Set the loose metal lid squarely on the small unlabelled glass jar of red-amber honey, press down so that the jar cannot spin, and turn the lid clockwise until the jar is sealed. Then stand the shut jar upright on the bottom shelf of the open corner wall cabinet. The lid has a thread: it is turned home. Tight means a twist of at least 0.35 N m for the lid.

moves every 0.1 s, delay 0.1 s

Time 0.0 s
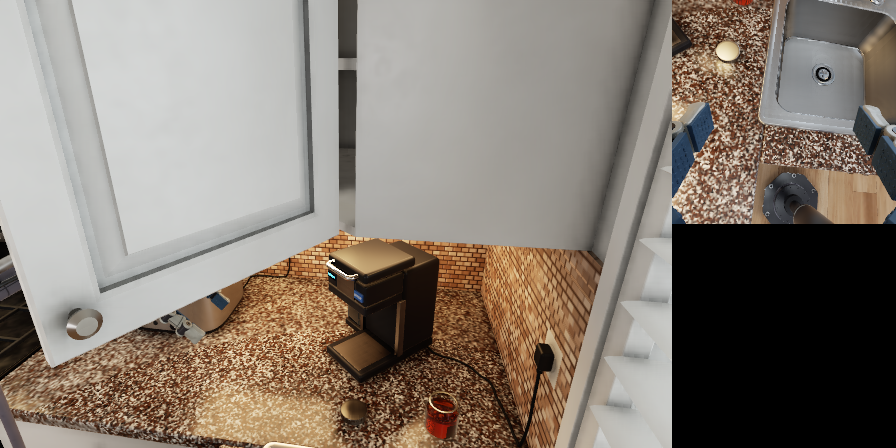C522 R445605397573567485490488401106

hold
R503503501
R507508502500499501500
R515516505501498503500
R524525508501497505500
R530532510501496506500
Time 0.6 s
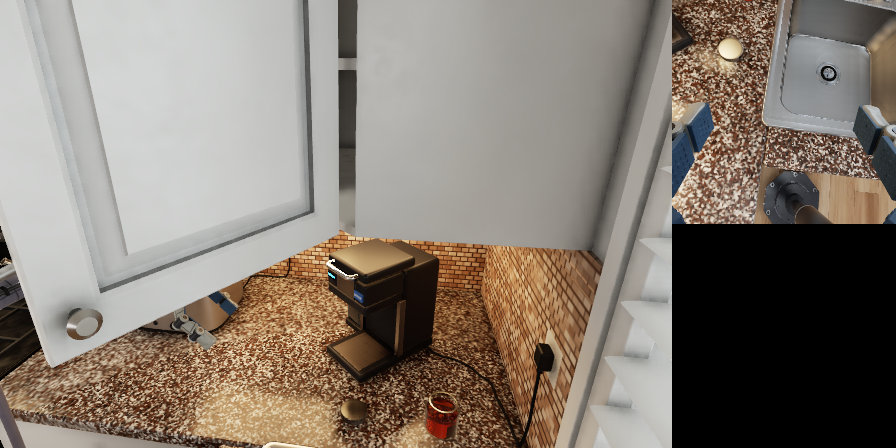C522 R450610399571569487493489401106

R533536511501495506474
R535537512502495506500
R535538512502495507500
R535538512502495507500
R535538512502494506500
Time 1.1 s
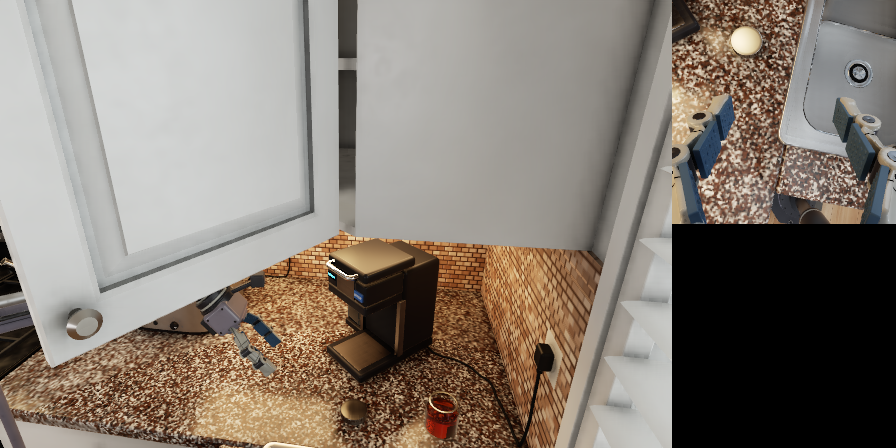C522 R469630405562578495503491400080

R535538512502494506500
R535538512502495506500
R535537513502495506500
R534537512502494506500
R533536511502494506500
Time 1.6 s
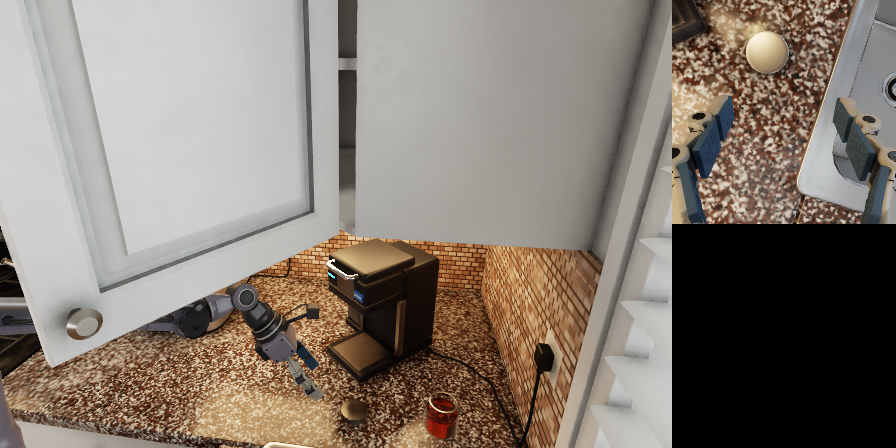C522 R488651412553585503514495401080

R531533510502495505500
R524526508502497504500
R515517506502498503500
R508509503501498501500
hold
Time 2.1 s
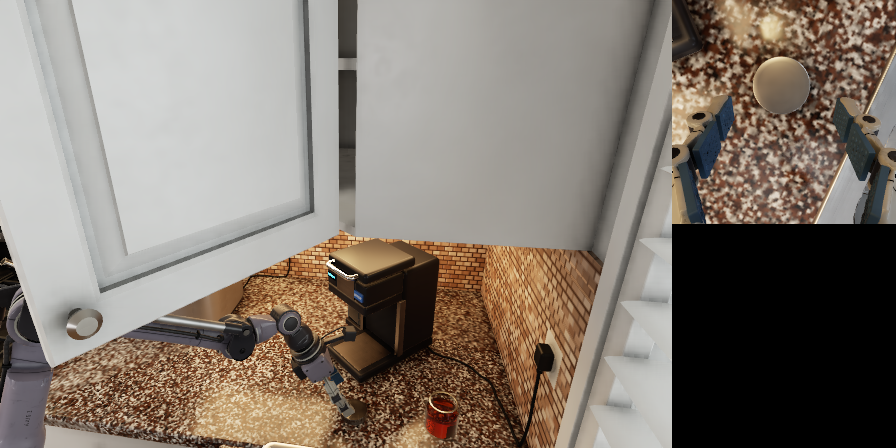C522 R501666416546588510521500402080

hold
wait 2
R502505501
R504512502
R507518503
R509522504
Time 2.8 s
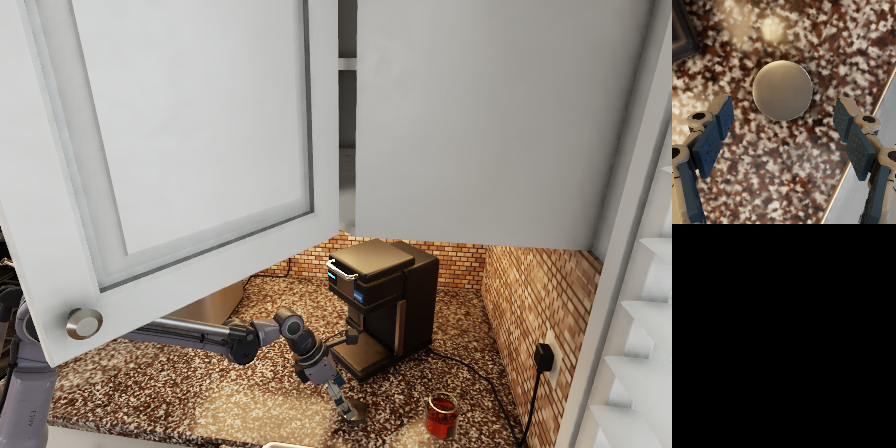C522 R503668417546588510522500402080

R508519503
R506513501
R503507500
R501502500
hold
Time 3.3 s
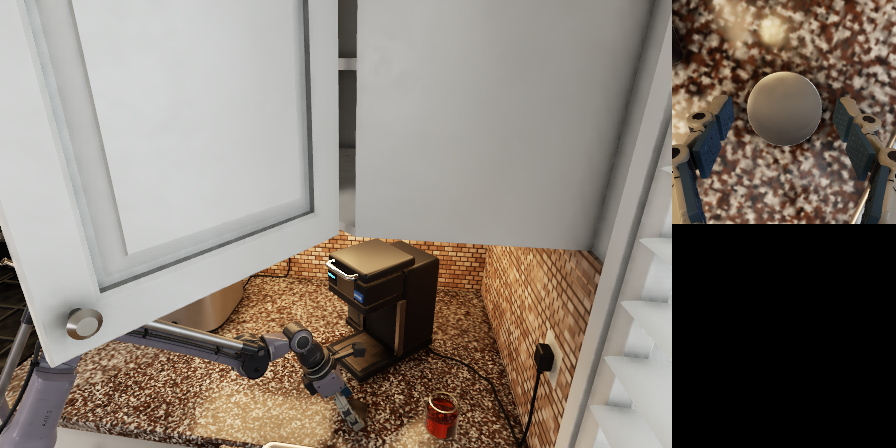C522 R506677418546588510522500402080

hold
R500500500500500500460
R500500500500499500460
R500500500500500500460
R500500500500500500460
R500500501500500500490
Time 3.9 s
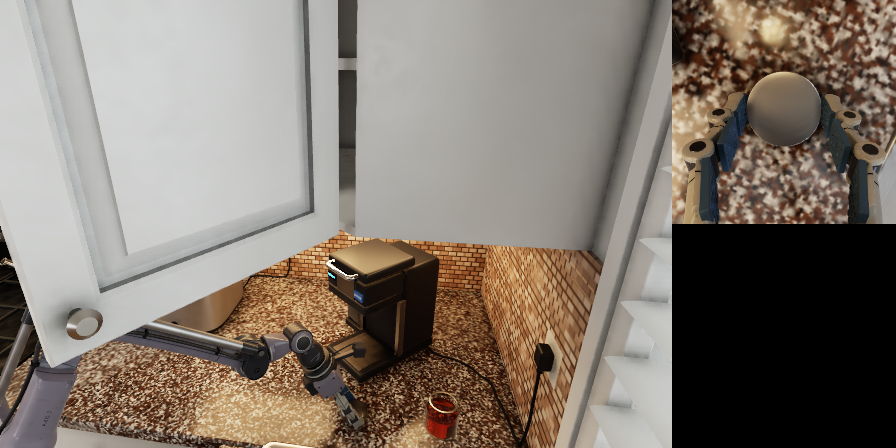C522 R506677418546588510522500402058

R500500500500500500490
R500496500500500500490
R501490499
R505480499
R510468497500501500500
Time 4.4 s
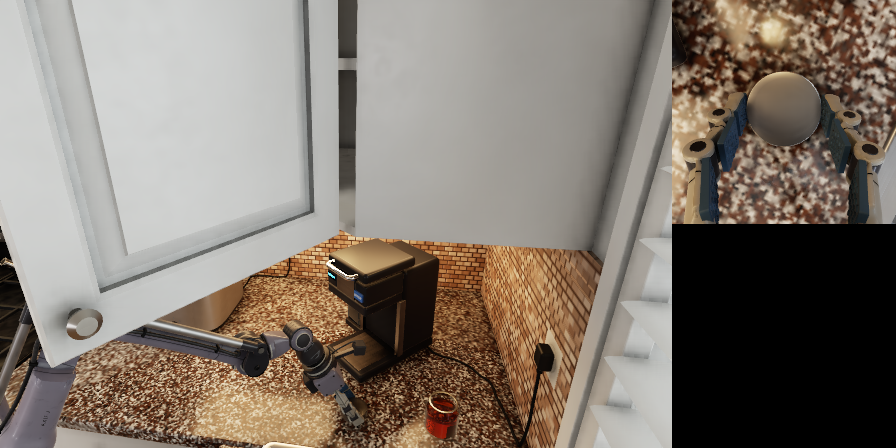C522 R506675418546588510522500402058

R517461495500502500500
R525459493500503500500
R532461490500504500500
R538466488500505499500
R541474488500506499500
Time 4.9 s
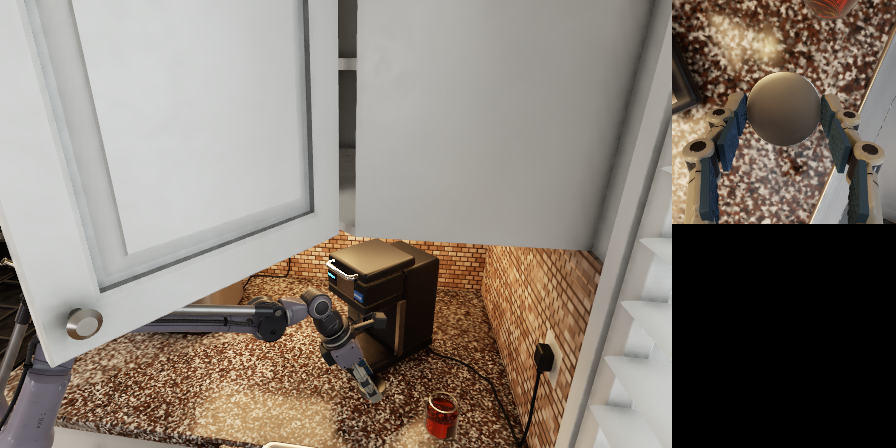C522 R517655415545589508517500402058

R541481487500506499500
R535487489500505499500
R524492493500504499500
R513496496
hold
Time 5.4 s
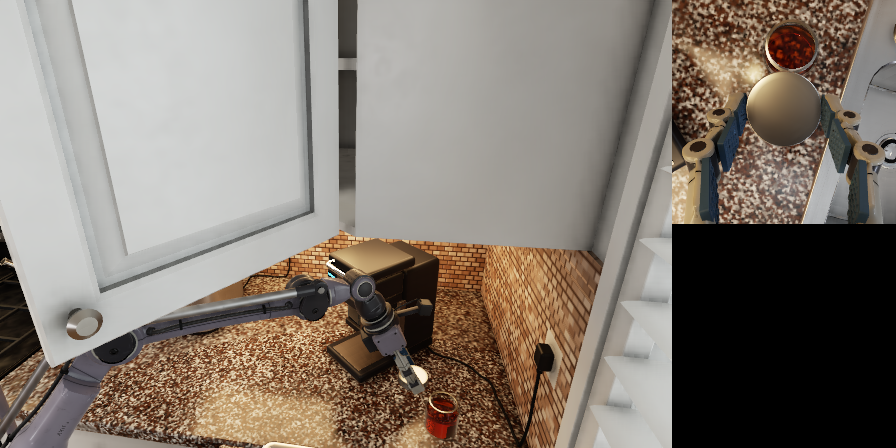C522 R536644409546589504508500400058

hold
hold
R505502501
R511503501
R520506500
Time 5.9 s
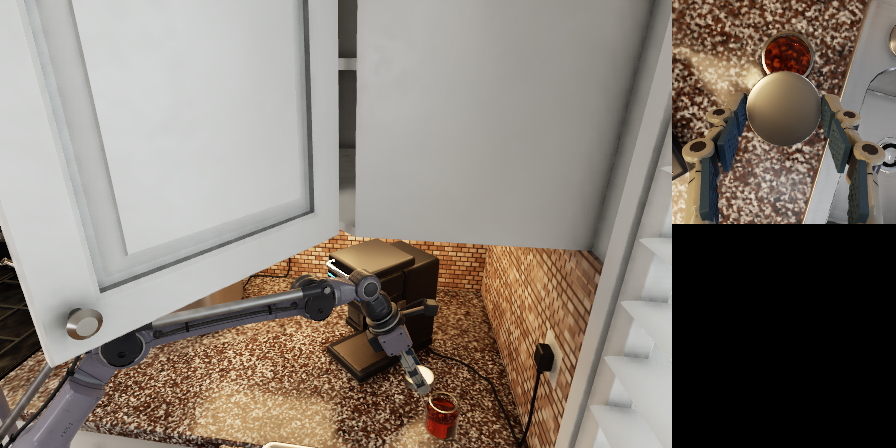C522 R539645409547588503507500400058

R527509500
R527513500
R522517500
R513516500
R505512501
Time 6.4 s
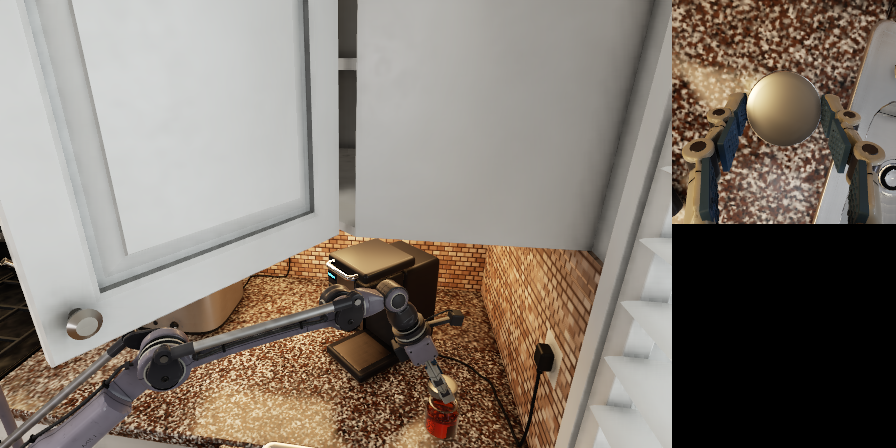C522 R552651409547588503507500400058

R501506501
R500502500500501500500
R500500500
hold
hold
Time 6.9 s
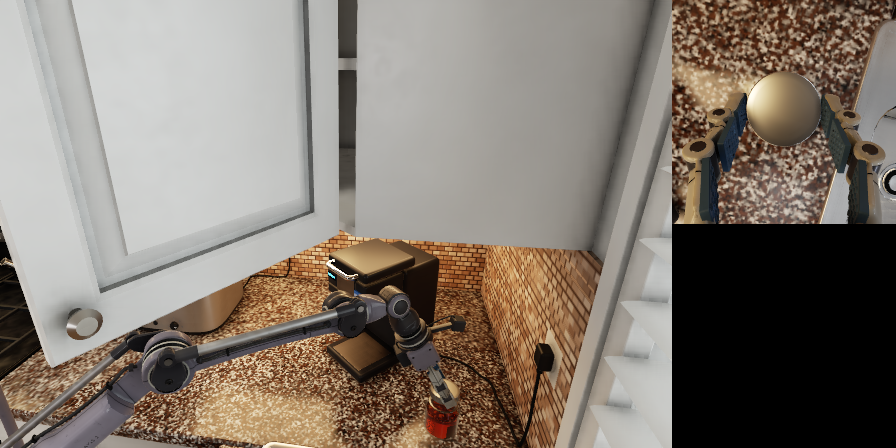C522 R552654409547588503506500400058

R500502500
R500504500
R500505500
R500505500
R500505500
R500505500
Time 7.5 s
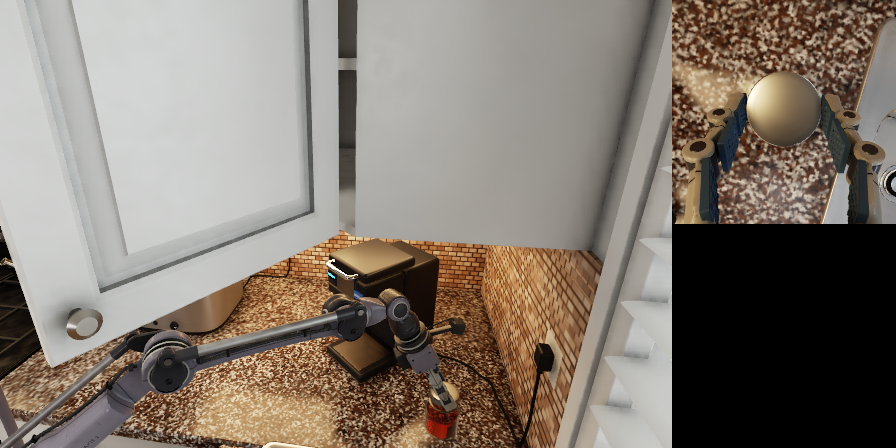C522 R552656409547588503507500400058

R500505500
R500505500
R500508500
R500500500500500500500
hold
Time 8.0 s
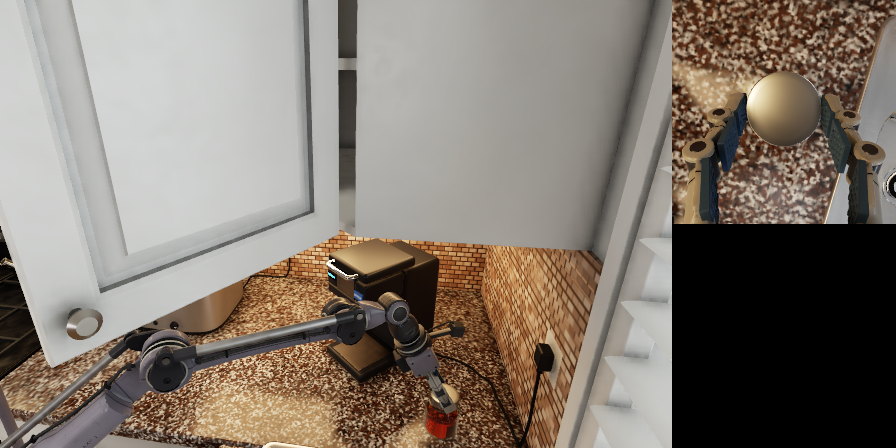C522 R552657409548588504507501400058

hold
hold
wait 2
R500500500499500500533
hold
hold
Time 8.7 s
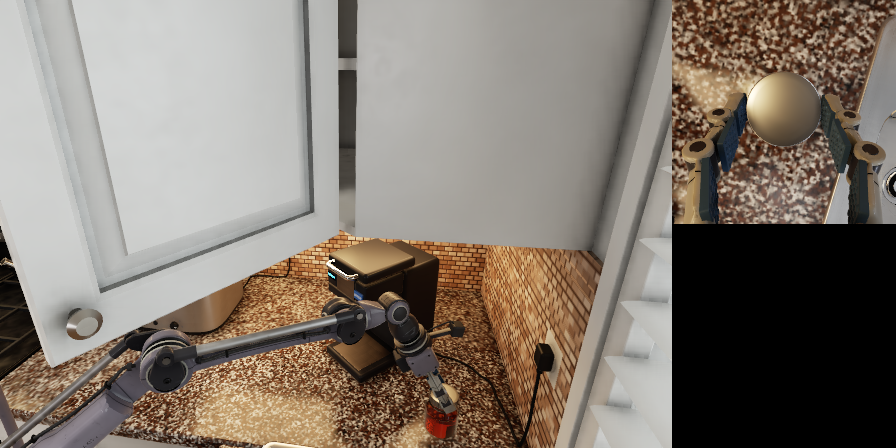C522 R552657409547588503507500400063

hold
R500501500
R500504500
R501508500
R501515500
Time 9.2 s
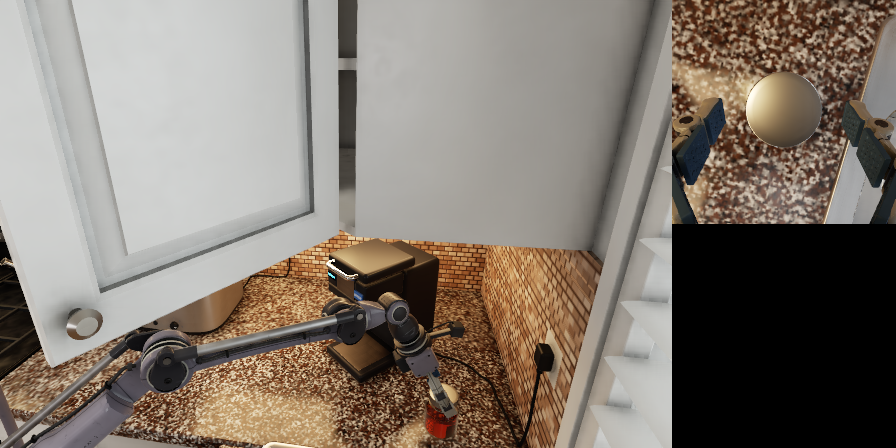C522 R552658409547588503507500400091

R501520501
R501522501
R501522501
R500518500
R500513500
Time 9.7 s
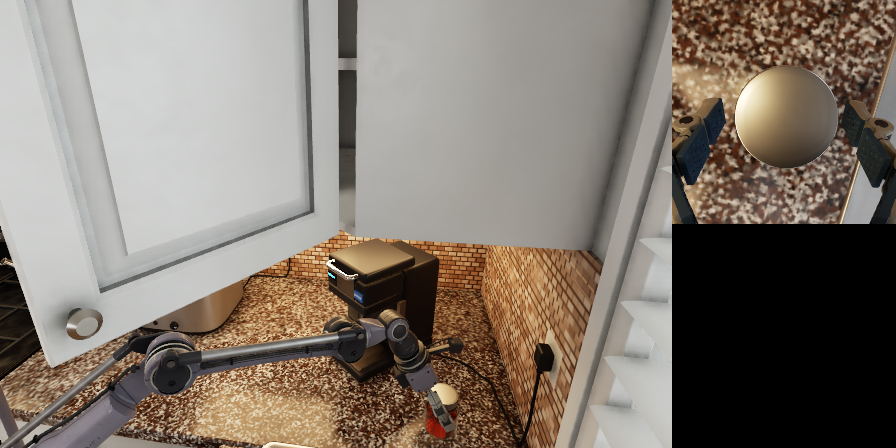C522 R553668409547588503507500400091

hold
R500502500
hold
hold
R500499500500500500460
R500500500500500500460
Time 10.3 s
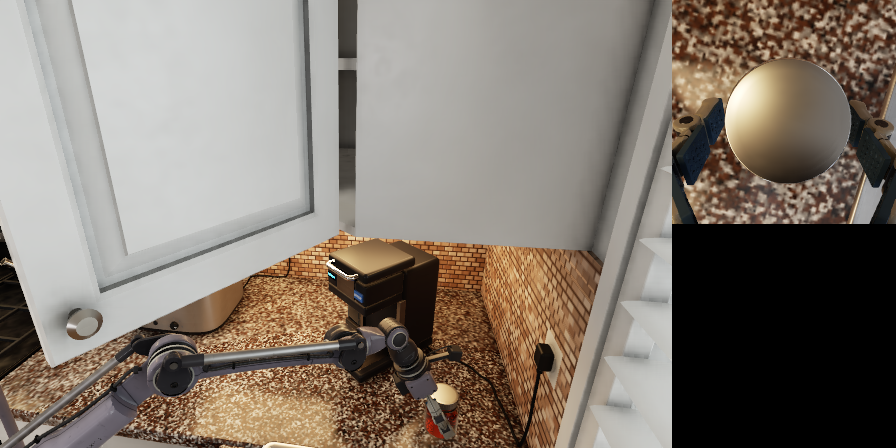C522 R553672409547588503507500400091

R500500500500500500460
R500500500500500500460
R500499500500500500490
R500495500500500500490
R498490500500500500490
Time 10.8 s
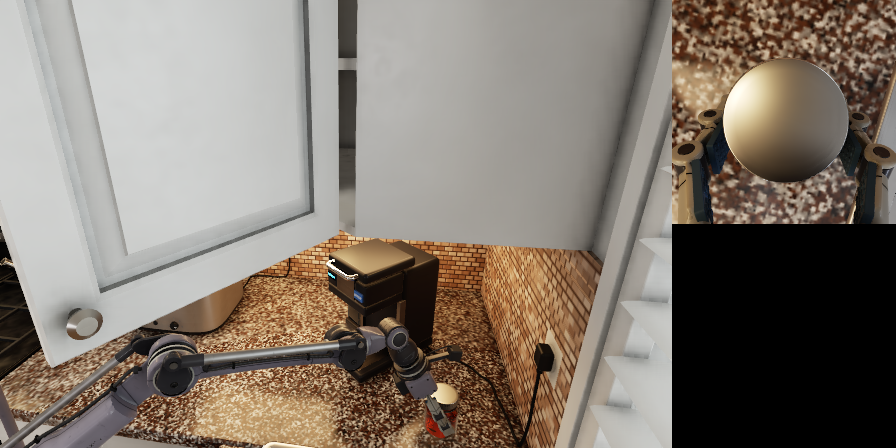C522 R553671409547588503507500400068

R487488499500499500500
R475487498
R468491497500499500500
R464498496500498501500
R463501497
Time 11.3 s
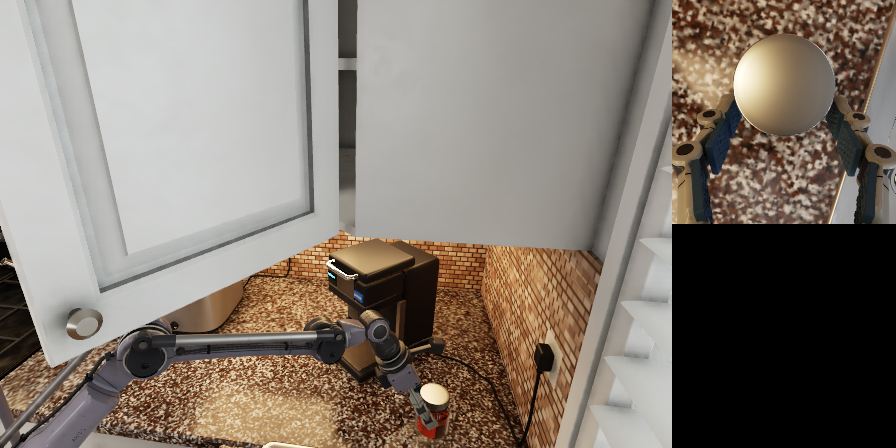C522 R542666408547588504508500400069

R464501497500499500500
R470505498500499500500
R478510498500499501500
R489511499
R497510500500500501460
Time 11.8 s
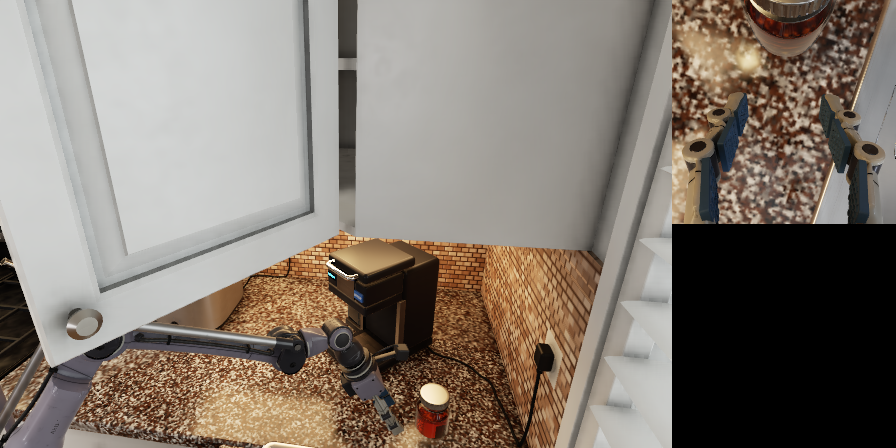C522 R526669407547588505511500401058

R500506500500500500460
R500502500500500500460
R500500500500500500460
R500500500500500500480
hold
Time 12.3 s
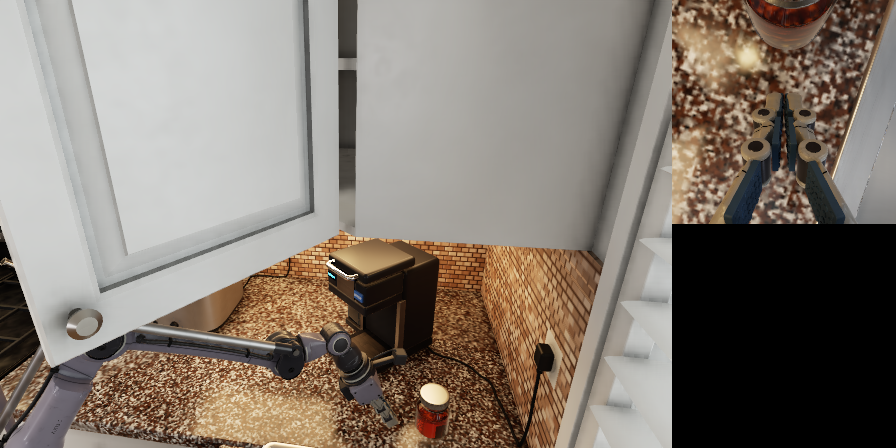C522 R525671407547588505511500401000

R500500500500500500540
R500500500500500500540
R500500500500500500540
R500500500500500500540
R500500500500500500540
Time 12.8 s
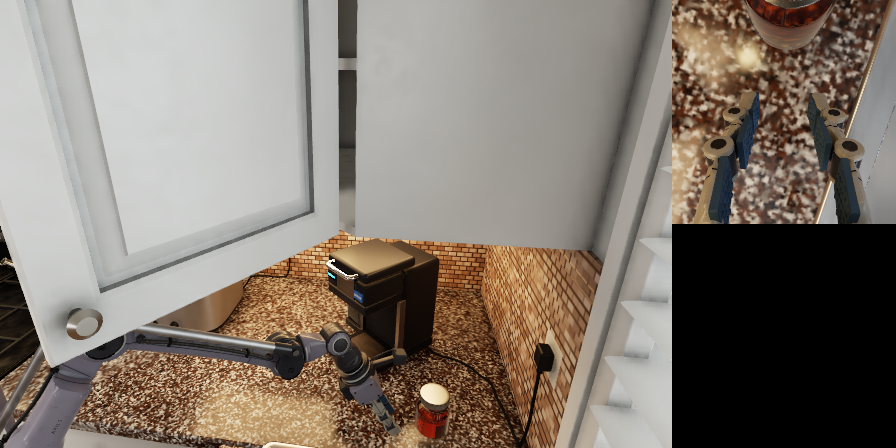C522 R525671407547588505511500401044

R500500500500500500540
R500500500500500500520
hold
R504500500
R510500501
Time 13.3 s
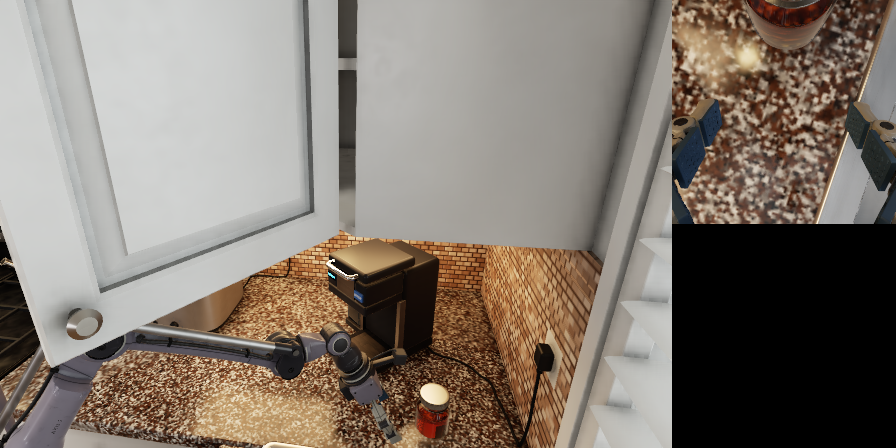C522 R525671407547588505511500401096

R519500502500501500500
R529500502
R534500503500501500500
R536500503500502500500
R531500503
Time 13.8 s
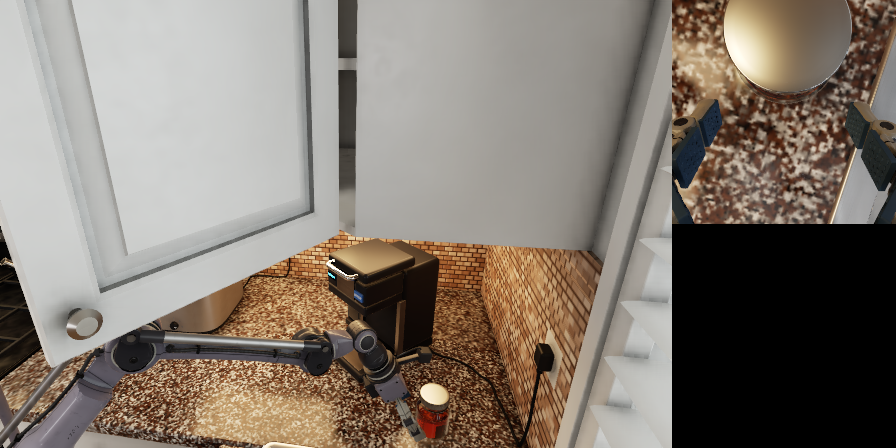C522 R539671408547588504509500400096

R523500502
R513500501
R505500500
hold
hold
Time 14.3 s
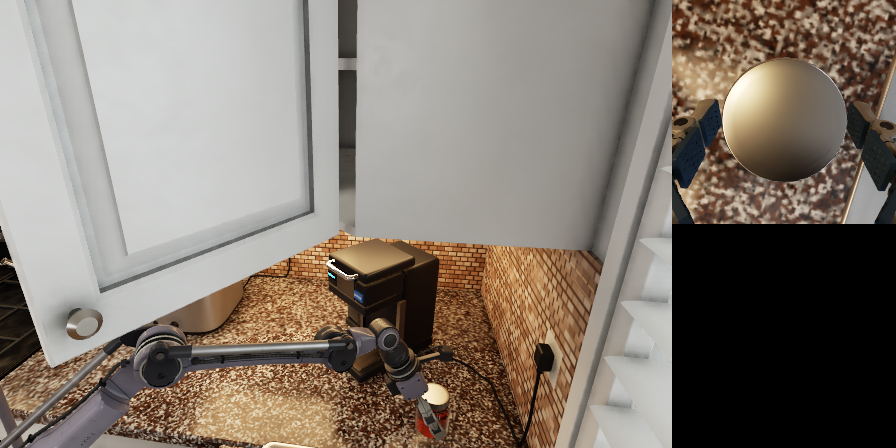C522 R548671409547588504508500400096

hold
R500500500500501500460
R500500500500501500460
R500500500500500500460
R500500500500499500460
R500501500500500500490
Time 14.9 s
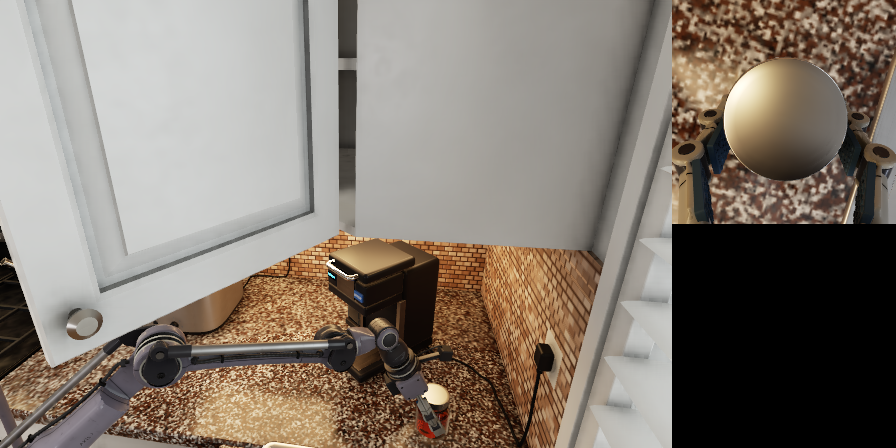C522 R548671409547588504507500400068

R500501500500500500490
R499497500500500500490
R498492500
R490487499
R477488498500499500500
R466491497500498500500
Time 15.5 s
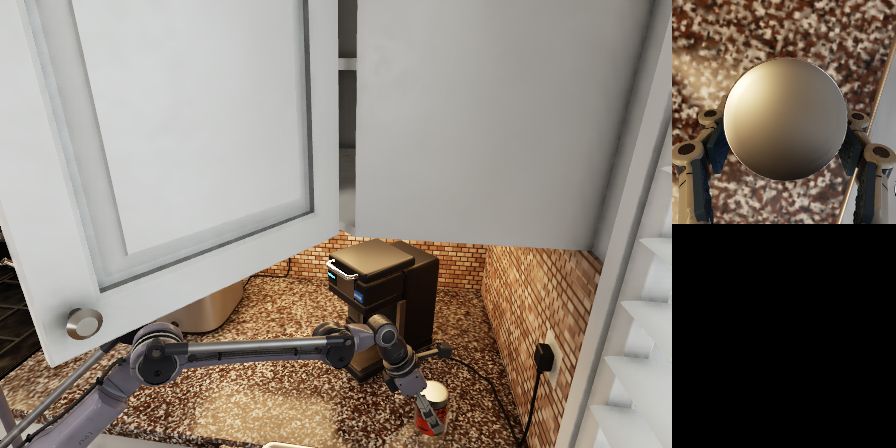C522 R546668409547588504507500400068

R461495497
R463500497500499501500
R469506497500499501500
R480509498500499500500
R491510499
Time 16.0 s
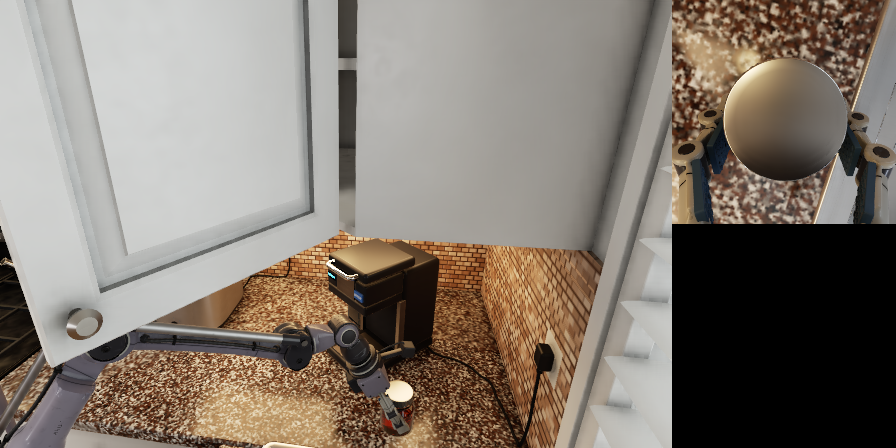C522 R527668407547588505510500401068

R498508500
hold
hold
hold
R501500500500500500522
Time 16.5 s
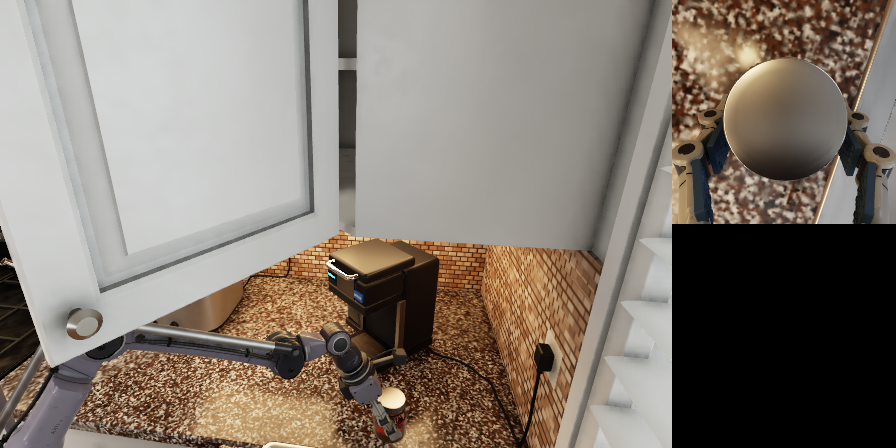C522 R525671407547588505511500401068

hold
hold
hold
R499498500
R499493500
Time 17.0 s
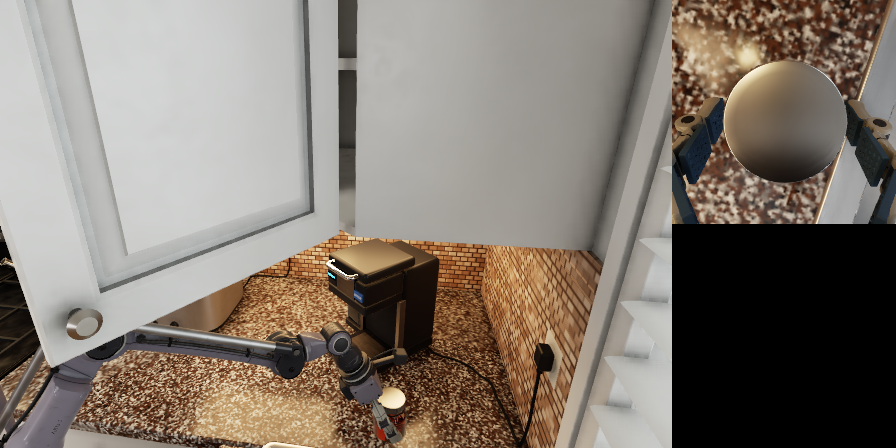C522 R525671407547588505511500401090

R500484500
R501474500500500501500
R501469500499500505500
R501468500499500512500
R502472500498500517500
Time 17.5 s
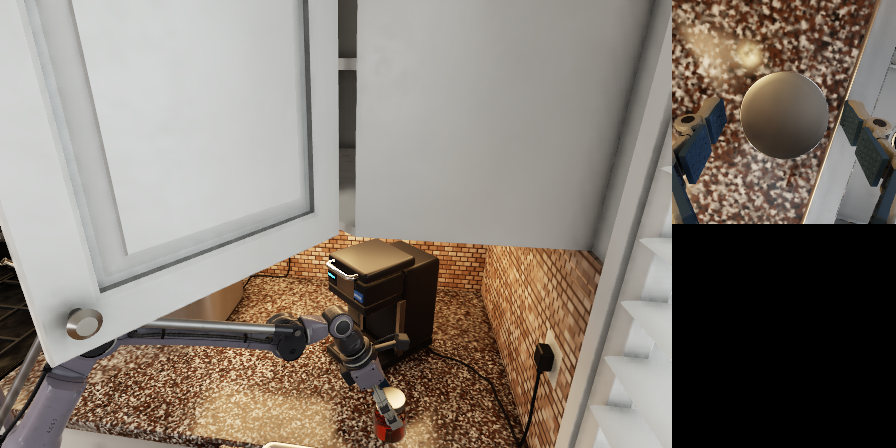C522 R525661407544590505511500401090

R502478500498500520500
R500486500498500521500
R500496500498500519500
R499503500498500514460
R499505500499500510460
